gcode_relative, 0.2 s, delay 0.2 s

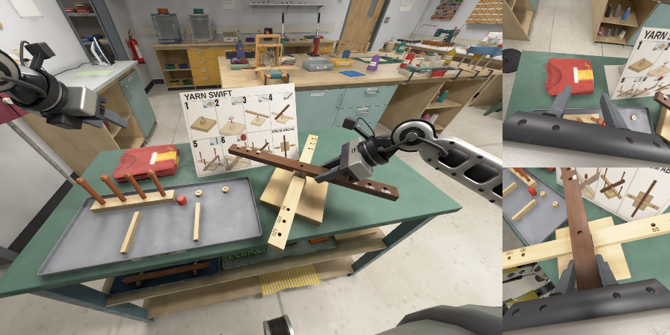R 411 -288 123, 38 50 -78, 80 -61 0, 36. L 574 245 260, 63 -16 -76, -24 -97 0, 54. Base. Head -13 43. Camera 121 -18 462, 72 -16 -68, -22 -98 0

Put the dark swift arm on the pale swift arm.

T1 G91 G1 X0.0 Y-0.5 Z-10.2 A0.0 B0.0 C0.0 S0.0
